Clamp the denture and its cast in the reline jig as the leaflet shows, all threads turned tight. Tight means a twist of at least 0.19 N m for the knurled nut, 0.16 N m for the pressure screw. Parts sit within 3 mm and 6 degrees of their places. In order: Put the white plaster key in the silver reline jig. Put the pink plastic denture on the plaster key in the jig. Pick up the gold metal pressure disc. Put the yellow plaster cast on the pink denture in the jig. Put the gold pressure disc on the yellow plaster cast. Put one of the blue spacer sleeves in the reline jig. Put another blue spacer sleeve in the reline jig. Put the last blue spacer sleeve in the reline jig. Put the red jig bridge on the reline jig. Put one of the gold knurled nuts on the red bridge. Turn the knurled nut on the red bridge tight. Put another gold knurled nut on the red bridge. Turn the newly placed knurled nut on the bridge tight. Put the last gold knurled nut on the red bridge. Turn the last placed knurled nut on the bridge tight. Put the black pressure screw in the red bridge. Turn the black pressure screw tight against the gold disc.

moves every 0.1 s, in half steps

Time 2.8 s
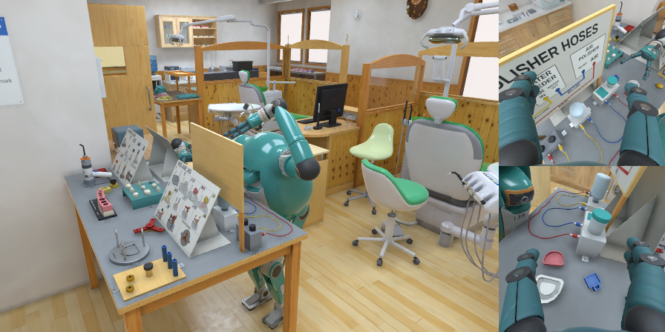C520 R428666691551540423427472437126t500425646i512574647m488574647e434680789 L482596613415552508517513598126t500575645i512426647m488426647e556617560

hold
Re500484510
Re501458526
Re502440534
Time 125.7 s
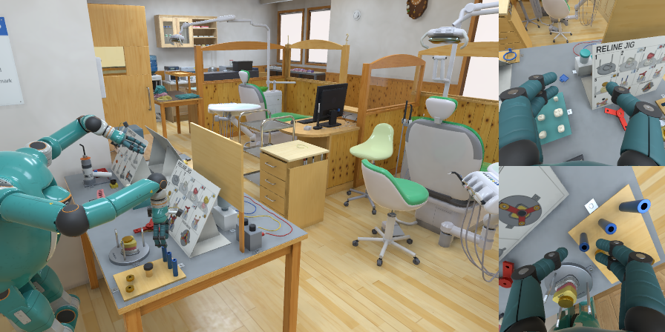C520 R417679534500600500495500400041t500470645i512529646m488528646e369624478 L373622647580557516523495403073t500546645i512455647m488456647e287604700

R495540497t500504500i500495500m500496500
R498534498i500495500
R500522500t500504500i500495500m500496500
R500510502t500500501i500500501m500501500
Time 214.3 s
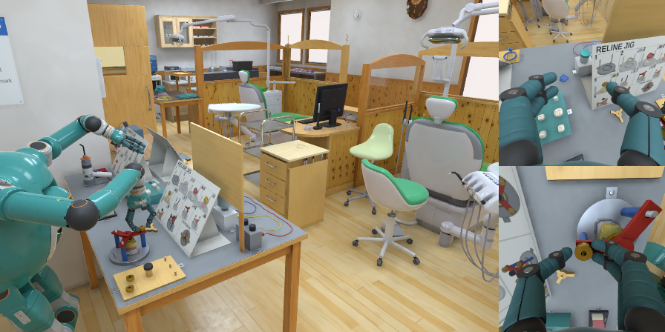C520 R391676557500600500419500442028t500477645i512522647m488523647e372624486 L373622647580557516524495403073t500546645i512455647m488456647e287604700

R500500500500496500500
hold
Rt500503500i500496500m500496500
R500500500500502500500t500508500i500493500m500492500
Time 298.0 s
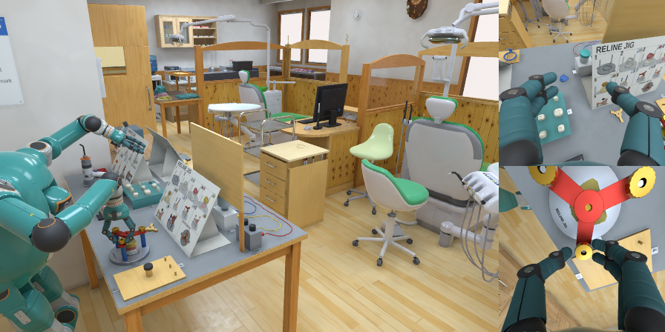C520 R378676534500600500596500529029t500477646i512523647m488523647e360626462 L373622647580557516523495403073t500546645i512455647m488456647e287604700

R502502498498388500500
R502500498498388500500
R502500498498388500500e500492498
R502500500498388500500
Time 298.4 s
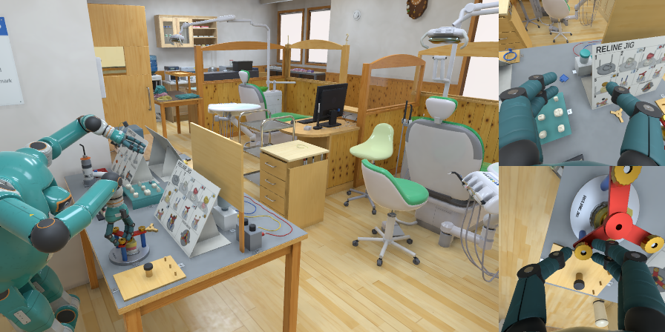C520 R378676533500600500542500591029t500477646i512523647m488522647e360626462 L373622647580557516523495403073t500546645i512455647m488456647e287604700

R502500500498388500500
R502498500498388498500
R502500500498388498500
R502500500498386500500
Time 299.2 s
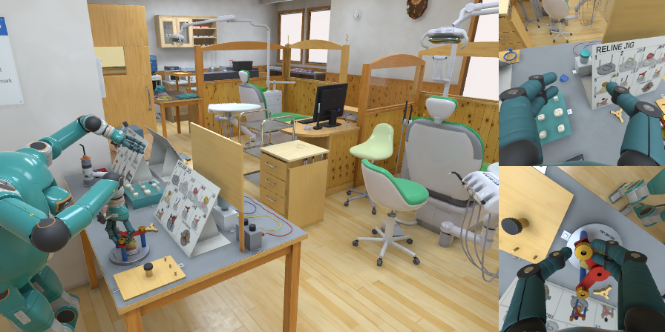C520 R379676534500600500405500532029t500477646i512523647m488522647e360626462 L373622647580557516524495403073t500546645i512455647m488456647e287604700

R500500502498388498500
R500500502498388498500
R499500504498388500500
R499500504498396500500
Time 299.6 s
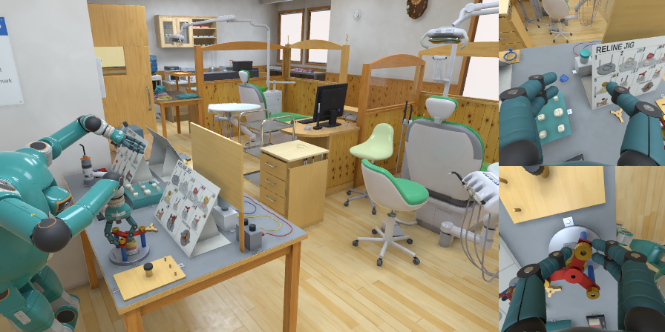C520 R379676534500600500408500461029t500477646i512523647m488522647e361627463 L373622647580557516524495403073t500546645i512455647m488456647e287604700

R500500502500434500500
R500500500500476500500
hold
hold
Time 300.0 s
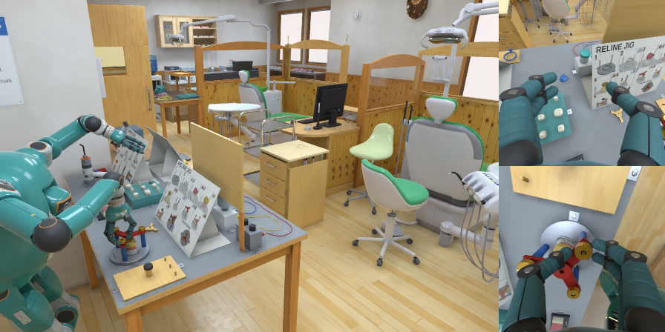C520 R379676534500600500431500428029t500477646i512523647m488522647e361627463 L373622647580557516523495403073t500546645i512455647m488456647e287604700

R500500500500502500500t500505500i500496500m500496500
R500500500500504500500i500489500m500490500
R500500500500510500500t500505500i500490500m500493500
R502500500500522500500t500505500i500498500m500495500
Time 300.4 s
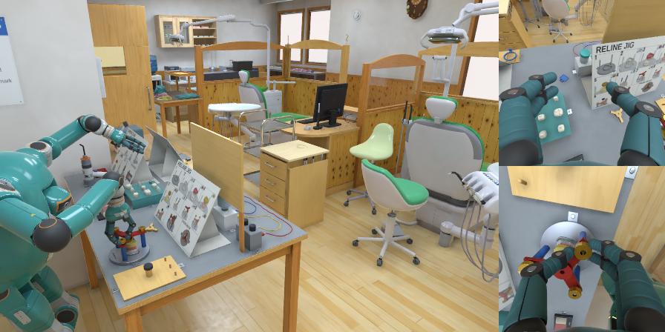C520 R379676534500600500427500432020t500480646i512517648m488518647e361627463 L373622647580557516523495403073t500546645i512455647m488456647e287604700

R502500500502558500500t500503499i500498499m500498499e500492498
R502500500502592500500t500508497i500494498m500494498
R502500498502608500500t500512495i500490496m500489496
R500500498502610500500t500513495i500489496m500487496
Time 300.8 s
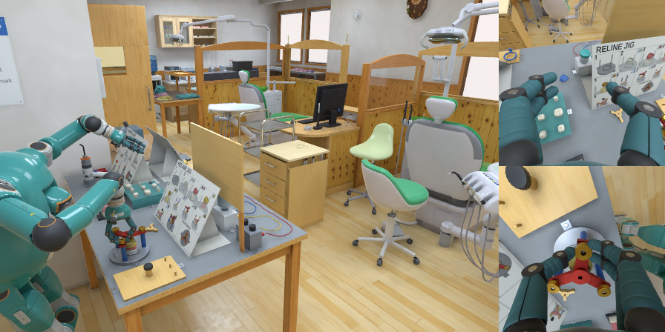C520 R379676534500600500402500482018t500482645i512517647m488518647e361626462 L373622647580557516524495403073t500546645i512455647m488456647e287604700

R500500498502610500500t500513495i500489496m500487495
R500500498502610500500
R500500498502612500500t500511496i500492497m500489496
R500500498502612500500t500510497i500493498m500490497
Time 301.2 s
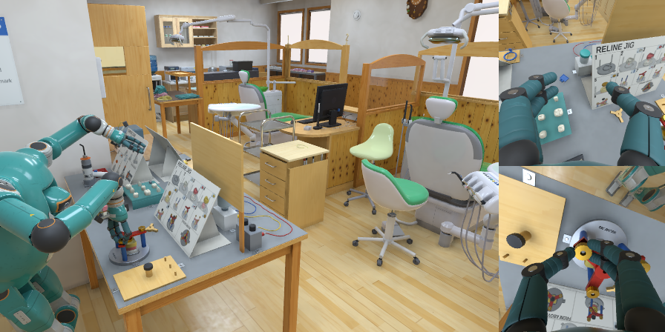C520 R379676533500600500427500568017t500482645i512516646m488518647e360626462 L373622647580557516523495403073t500546645i512455647m488456647e287604700

R500500498502612500500t500511496i500492497m500489496e500494500
R498500498502610502500t500512495i500491497m500488496
R498500500502610502500t500513495i500490497
R498500500502612500500t500511496i500492497m500489496
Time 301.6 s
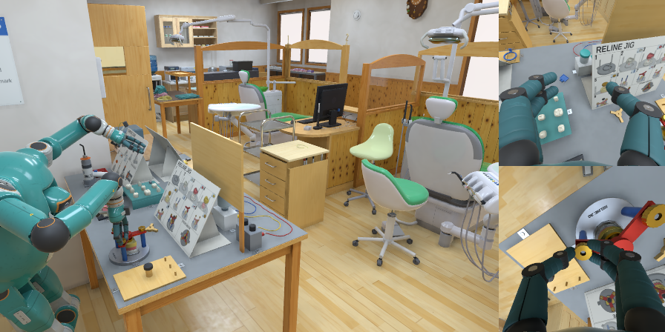C520 R378676533500600500501500600017t500483645i512516647m488518647e360626462 L373622647580557516524495403073t500546645i512455647m488456647e287604700

R498500500502612500500m500488496
R498500500502610500500t500513495i500491497m500487495
R498500500502610502500
R498500502502612502500e500494502
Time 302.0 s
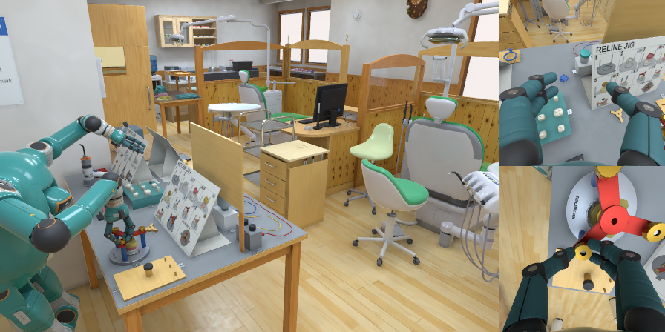C520 R378676534500600500574500567017t500483645i512516647m488518647e360627462 L373622647580557516524495403073t500546645i512455647m488456647e287604700

R498500502502612500500
R498500502502610500500
R498500502502610500500
R500500502502612500500
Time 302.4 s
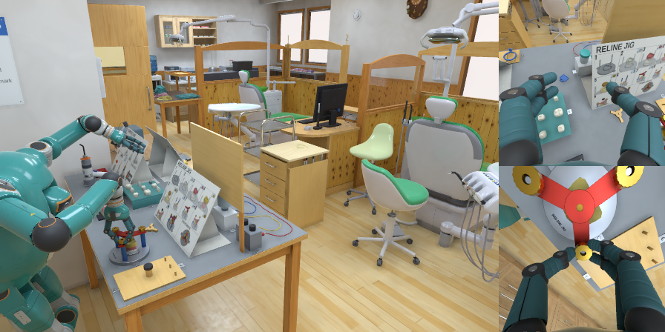C520 R378676534500600500600500491017t500483645i512516647m488518647e360626462 L373622647580557516523495403073t500546645i512455647m488456647e287604700

R500500502502612500500
R500500502502610500500
R500500502502610500500e500494500
R500500502502612500500
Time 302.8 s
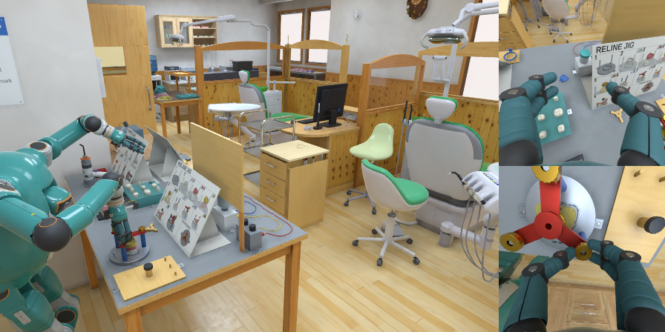C520 R378676534500600500569500427017t500483645i512516647m488518647e361626463 L373622647580557516523495403073t500546645i512455647m488456647e287604700

R502500502502612500500
R502500502502602500500
R500500502502564500500
R500500500502524500500
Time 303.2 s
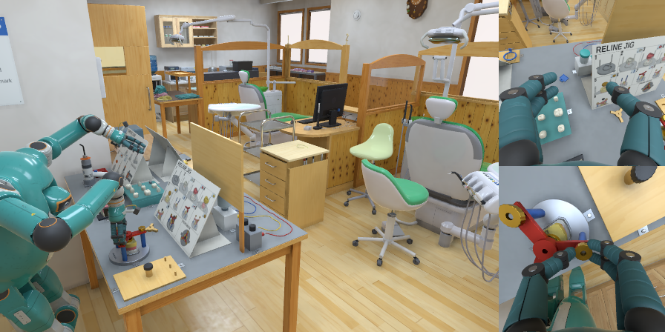C520 R379676534500600500505500400017t500483645i512516647m488518647e361626463 L373622647580557516523495403073t500546645i512455647m488456647e287604700

hold
R500500502500500500500
Rt500509497i500493498m500490497
R500498502500498500500t500503499i500497499m500496499
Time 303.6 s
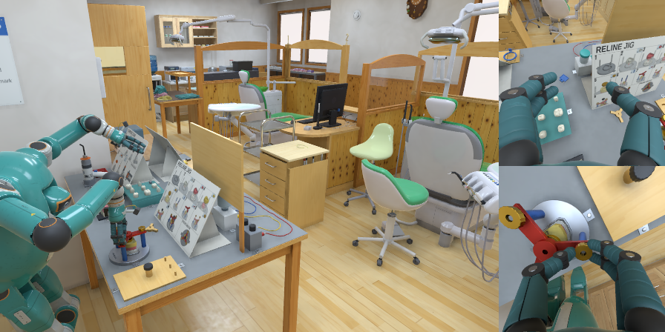C520 R379676534500600500505500400017t500483645i512516647m488518647e361626463 L373622647580557516523495403073t500546645i512455647m488456647e287604700

R500498502500488500500t500499500i500501500m500501500
R498500500500448500500t500498500i500502500m500502500
R498500500498406500500t500497500i500503500m500503500
R498500500498386500500t500496500i500503500m500504500
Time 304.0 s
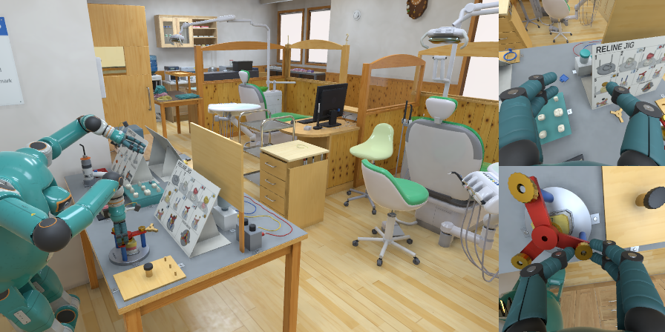C520 R378676535500600500550500414023t500480646i512520647m488521647e361626463 L373622647580557516523495403073t500546645i512455647m488456647e287604700

R498500500498382500500t500496500i500504500
R498500498498380500500m500501500
R499500496498380498500i500502499m500500499
R499500496498382500500i500500499
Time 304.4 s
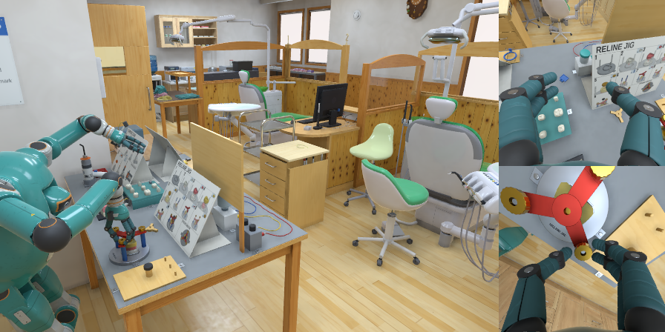C520 R378676534500600500597500474029t500477646i512523647m488523647e361627463 L373622647580557516524495403073t500546645i512455647m488456647e287604700

R500500498498382500500
R500500498498382500500
R500500498498382500500e499492496
R502500498498380500500
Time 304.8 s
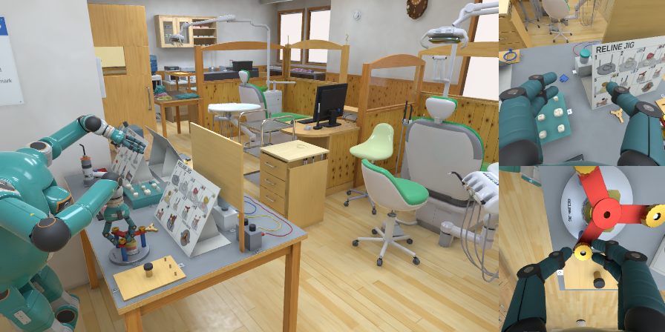C520 R378676534500600500575500567028t500477646i512522646m488522646e360626462 L373622647580557516524495403073t500546645i512455647m488456647e287604700

R502500498498380500500
R502498498498382500500
R502500498498382500500
R504500499498382500500
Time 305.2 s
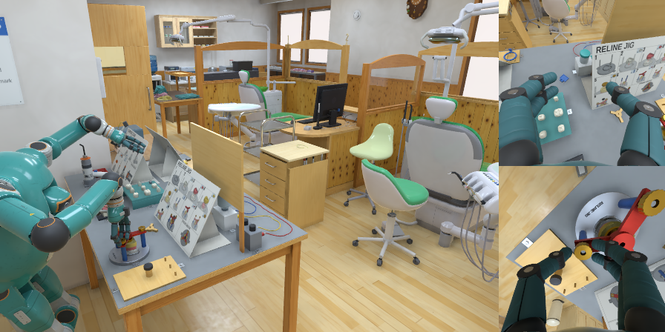C520 R378676533500600500495500600028t500477646i512522646m488522646e360626462 L373622647580557516523495403073t500546645i512455647m488456647e287604700

R504500499498382498500
R502500502498380498500
R502500502498380500500
R502500502498382500500
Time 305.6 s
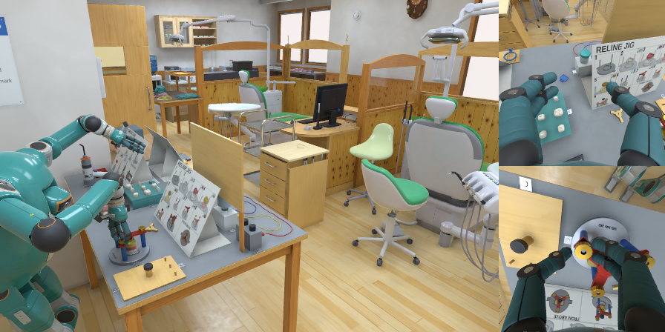C520 R379676533500600500420500560028t500477646i512522646m488522646e360626462 L373622647580557516524495403073t500546645i512455647m488456647e287604700

R500500502498382500500
R500500502498382500500
R500500502498380500500
R500500502498380498500
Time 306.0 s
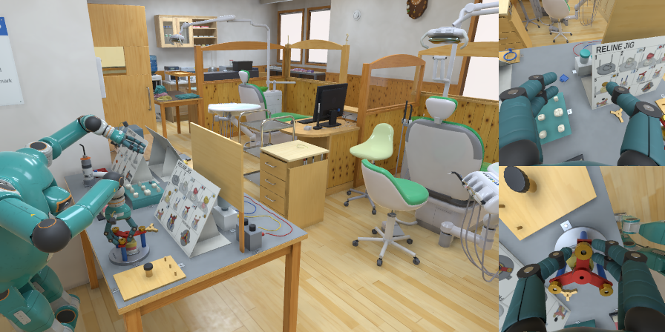C520 R379676534500600500401500486028t500477646i512522646m488522646e360627462 L373622647580557516524495403073t500546645i512455647m488456647e287604700

R500500502498390498500
R500500502498432500500e503494504
R500500502500474500500
hold
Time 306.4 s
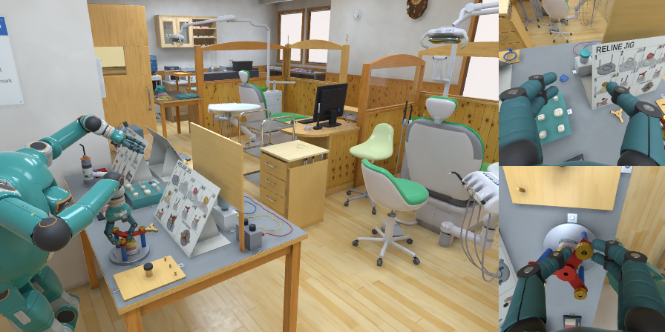C520 R379676534500600500422500438028t500477646i512522646m488522646e361626463 L373622647580557516523495403073t500546645i512455647m488456647e287604700

hold
R500500500500502500500t500505500i500496500m500496500
R500500500500506500500t500508500i500493500m500492500
R500500500500512500500t500504499i500497500m500497500
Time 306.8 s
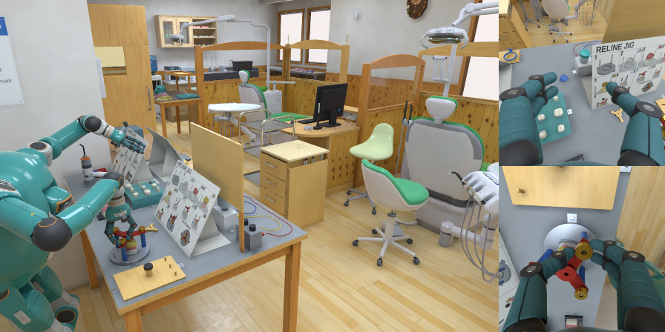C520 R379676534500600500420500440020t500482646i512519647m488519647e361626463 L373622647580557516523495403073t500546645i512455647m488456647e287604700

R500500498500522500500t500507497i500495498m500495498
R502500498500554500500t500508496i500494497m500493497
R502500498502588500500
R500500498502606500500t500509497i500494498m500492498
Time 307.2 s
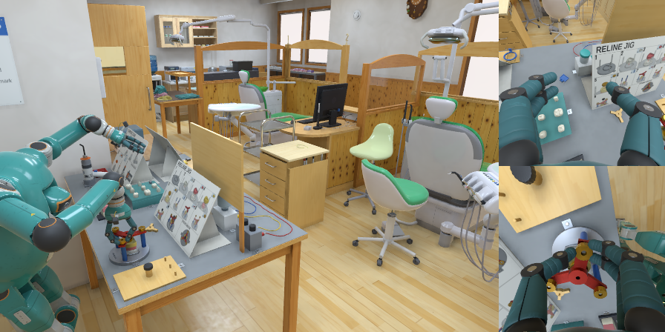C520 R379676534500600500401500484017t500483644i512517645m488518646e361626462 L373622647580557516523495403073t500546645i512455647m488456647e287604700

R500500498502608500500
R500500498502608500500t500509497i500493499m500491498
R498500498502608500500t500510496i500492498m500491497e498494498
R498500500502608500500
